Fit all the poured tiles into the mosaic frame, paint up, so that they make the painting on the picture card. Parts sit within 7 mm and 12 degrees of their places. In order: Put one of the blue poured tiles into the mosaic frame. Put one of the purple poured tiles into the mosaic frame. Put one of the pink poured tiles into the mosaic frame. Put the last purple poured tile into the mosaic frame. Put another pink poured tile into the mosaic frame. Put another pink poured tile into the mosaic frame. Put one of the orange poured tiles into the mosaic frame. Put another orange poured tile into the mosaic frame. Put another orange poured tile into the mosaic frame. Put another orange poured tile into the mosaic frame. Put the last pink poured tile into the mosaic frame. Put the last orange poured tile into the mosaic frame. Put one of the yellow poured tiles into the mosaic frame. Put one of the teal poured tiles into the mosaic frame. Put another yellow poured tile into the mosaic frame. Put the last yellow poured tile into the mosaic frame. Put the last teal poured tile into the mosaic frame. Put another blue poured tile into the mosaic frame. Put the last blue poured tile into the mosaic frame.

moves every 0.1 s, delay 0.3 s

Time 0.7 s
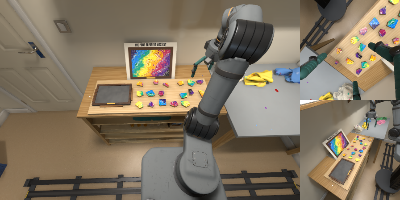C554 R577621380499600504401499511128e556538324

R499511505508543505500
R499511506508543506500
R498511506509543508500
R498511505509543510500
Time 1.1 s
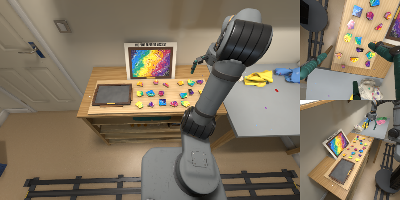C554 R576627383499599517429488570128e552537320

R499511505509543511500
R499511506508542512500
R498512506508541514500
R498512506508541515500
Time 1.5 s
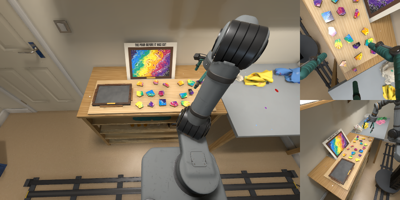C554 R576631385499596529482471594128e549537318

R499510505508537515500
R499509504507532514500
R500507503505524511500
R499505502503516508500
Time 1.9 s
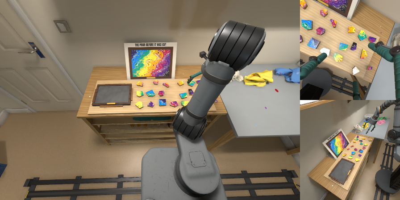C554 R575636388498591541547464581128e547537317

R499502501502508504500
R500501500501502501500
R500500500500500500500
hold
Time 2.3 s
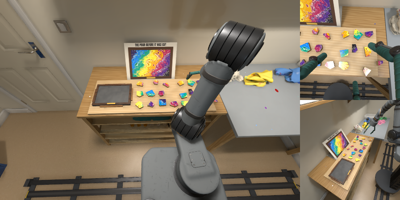C554 R575638388499588547571468563128e547537317

hold
R498500500
R493500500
R486500500
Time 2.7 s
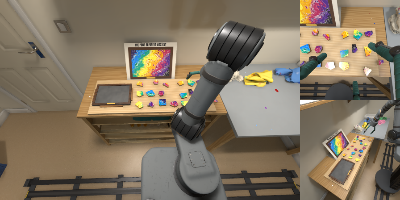C554 R575638388499588547571468563128e547537317

R473500500
R462500499
R451500499
R445500498
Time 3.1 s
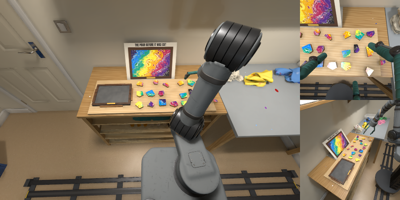C554 R566639388498588547571468563128e543537316

R443500498
R443500498
R443500498
R444500499
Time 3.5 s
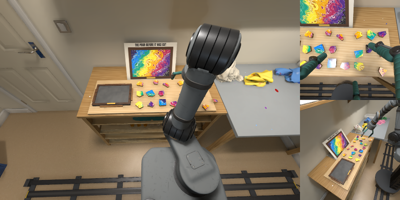C554 R542639388499588547571468562128e529536311

R450500499
R458499500
R471499500
R482500499
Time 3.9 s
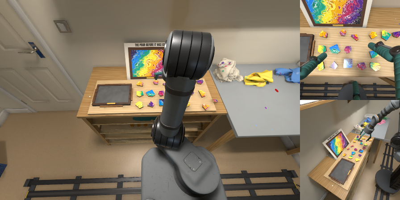C554 R521639387498588547571468563128e516536307

R491500500500500500500
hold
hold
hold
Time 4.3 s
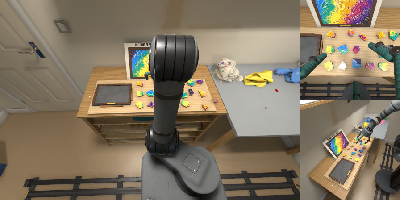C554 R511638387498588547571468563128e510537306

R505503501499500500460
R512507503498501500460
R521513507496502501460
R530518510494502501460
R538524512492502501460
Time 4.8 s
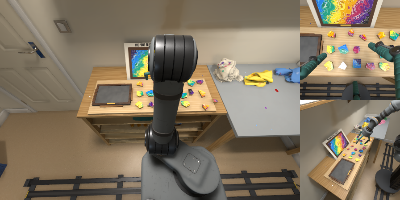C554 R513639387499589546571469563125e512537308

R543526513492502501460
R545527513491503501460
R545527513491503501466
R545527513492503501500
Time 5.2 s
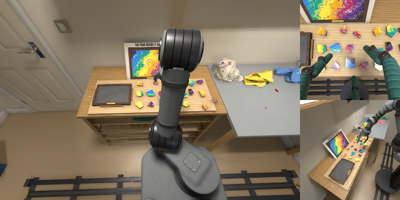C554 R527648392499593536574476563092e522541324

R545527513492504500500
R545527513492504500500
R545527514492503500500
R546527514492503500500
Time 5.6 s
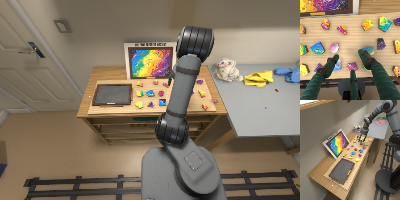C554 R548661398499597523577486563056e537551341

R545526513492503500500
R540520512493503500500
R533514510495503499500
R523513507497502499500
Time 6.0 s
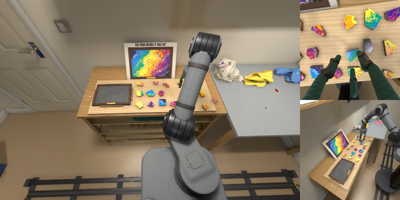C554 R568673404499600509580495560054e553565356

R514514505498501499500
R507510503
hold
hold
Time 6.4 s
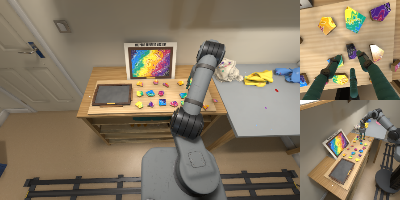C554 R581681408500600500582500557054e561575363

hold
R500504501
R500509501
R500512501
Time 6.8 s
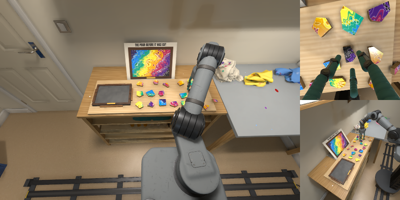C554 R582682408500600500582500557054e562576363

R500513500
R500510500
R500507500
hold
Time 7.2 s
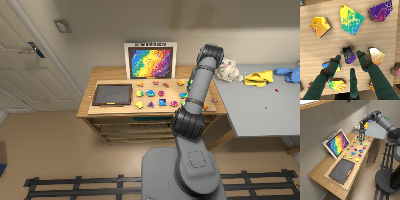C554 R582686408500600500582500557054e562579364

R500501500
hold
hold
R500500500500500500479
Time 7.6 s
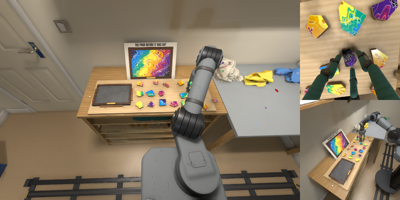C554 R582689408500600500582500557054e562580365

hold
hold
hold
hold
hold
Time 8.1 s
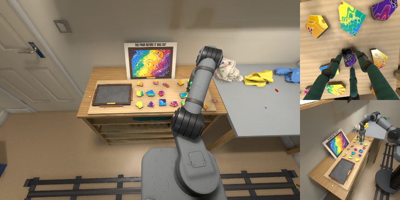C554 R582689408500600500582500557043e562580365

R499501500500500500492
hold
R500499500
R500490500
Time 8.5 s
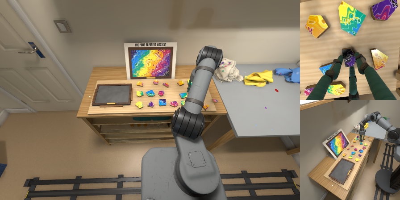C554 R582689408500600500582500557039e562580365

R499480500500499500500
R492477499500495500500
R484479498500489500500
R470483497499479500500
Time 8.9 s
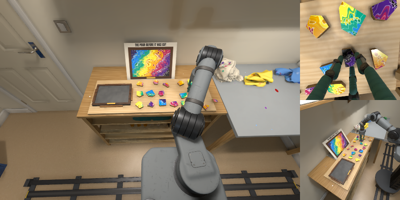C554 R582686408500600500582499557039e562577363

R458487495499470500500
R446493494499463500500
R439498493499458501500
R437500493499456501500
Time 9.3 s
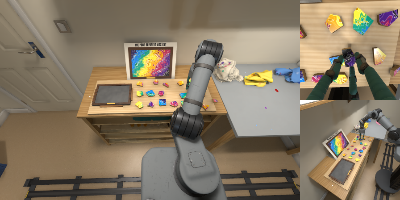C554 R571677407500600501565499576039e552569361

R437500493500455501500
R436500492500455501500
R436500492499455501500
R437500493499455500500
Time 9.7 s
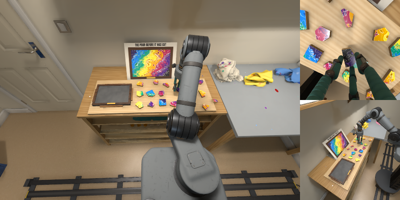C554 R545676404500600500506500600039e536564359

R437500493500455501500
R436500493500456501500
R437500493500456501500
R437500493499455501500
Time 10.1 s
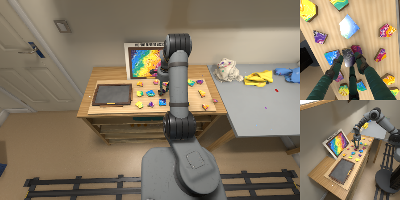C554 R513676400501600500433500574039e518562357

R437500493499455501500
R436500494500455501500
R438501493500456501500
R444503494500461501500
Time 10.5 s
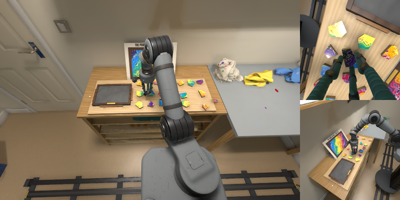C554 R488676397501600500403501523039e501565354

R453505496500467501500
R467508497500476501500
R479509498500485501500
R490505499500493501500
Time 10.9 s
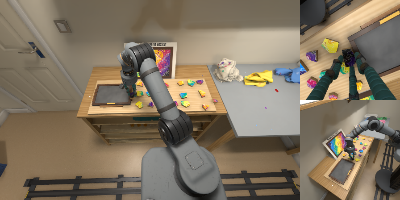C554 R462677394501600500408501460039e487573352

hold
hold
hold
hold
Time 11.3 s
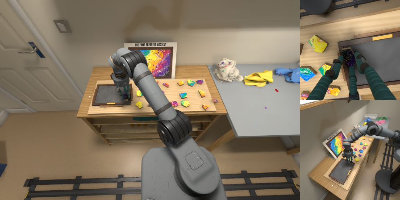C554 R453680393500600500418500443039e484577352

R499502500501501500500
R498504500
R499505499501501500500
R500505500
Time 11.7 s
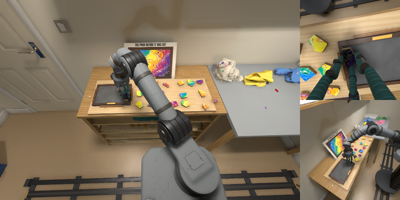C554 R453680393500600500417500444039e483576352

R500505500
R500505500
R500505500
R500505500
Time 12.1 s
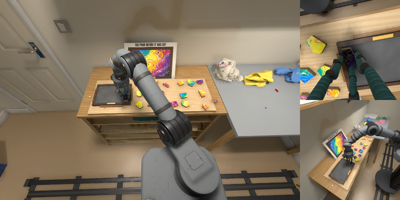C554 R453682393500600501417501444039e483577352

R500505500
R501504499
hold
R500501500
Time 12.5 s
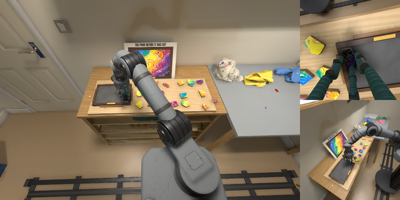C554 R453684393500600501417501444039e482579352

R500501500
hold
hold
R500500500500500500518
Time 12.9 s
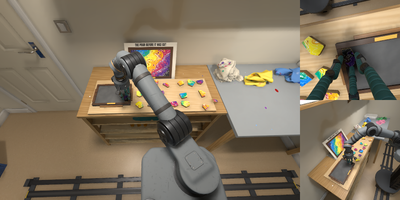C554 R453685393500600501417501444039e482579352

hold
hold
hold
hold
hold
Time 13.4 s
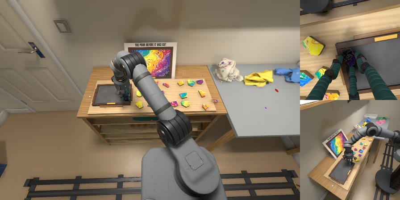C554 R453685393500600501417501444048e483579352

R500499500
R500492500
R502485501
R507484503
R515487506
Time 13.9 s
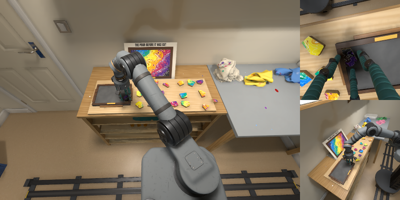C554 R453684393500600501417501444057e483578352

R526490511500501500500
R537492516
R547496520500501500500
R553499522500502500500
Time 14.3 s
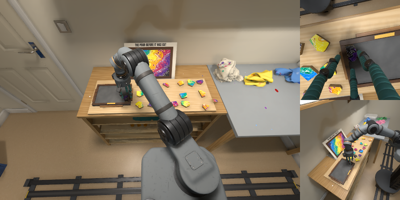C554 R460678396500600502417501445057e488573352

R555500524
R554500524500502500500
R554500523
R554500523501501500500
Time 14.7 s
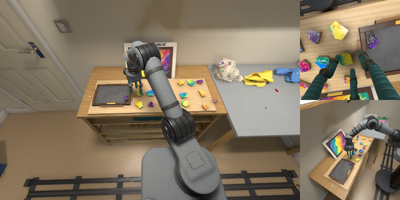C554 R482677405500600502416501446057e503571358

R555500524501502500500
R555500524
R555501523500502499500
R554500523
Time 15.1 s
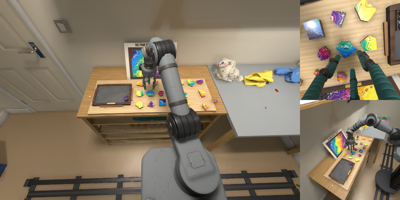C554 R507676416499600503414501449057e519573365

R554501523501501500500
R553502523501502500500
R548504521
R539508518501501500500
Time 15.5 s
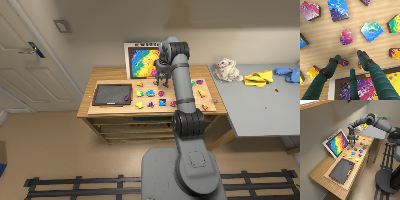C554 R528676425500600503413501450057e534580370

R526512513
R516513508
R507508504
hold
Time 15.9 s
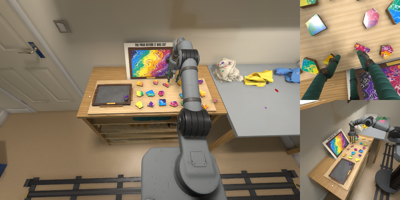C554 R548679433500600503412501452057e546593374

hold
hold
hold
hold
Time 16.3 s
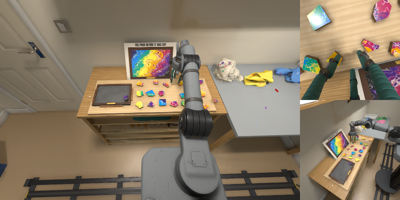C554 R550682435500600504412502452057e547595375

R500500500 B500496500
B500486500
B500472500
B500459500
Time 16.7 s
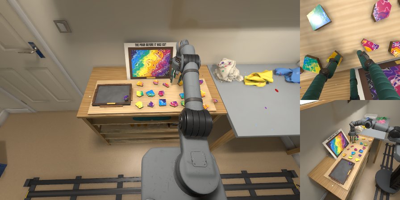C554 R551682435500600504412502452057e547595375

B500449500
B500443500
B500440500
B500442500
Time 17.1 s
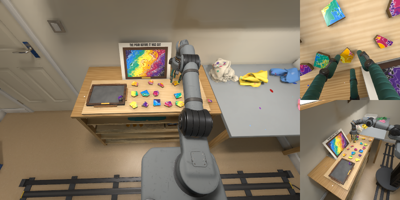C554 R551682435500600504412502452057e547595375

B500446501
B500454501
B500464500
B500477500
